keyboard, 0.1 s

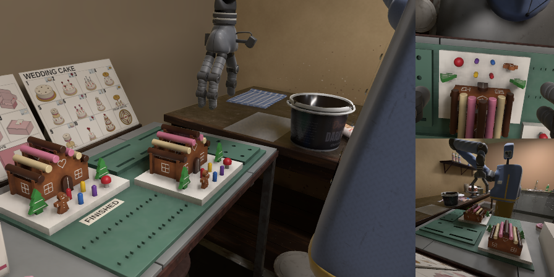R 41 227 927, -1 100 0, -45 -1 -89, 126, tips 0 -75 177, 15 74 178, -15 74 178. Camera 503, 1 36 93, 100 -4 0

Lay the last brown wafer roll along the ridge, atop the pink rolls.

> s1 z26 thumb 0 -2 0
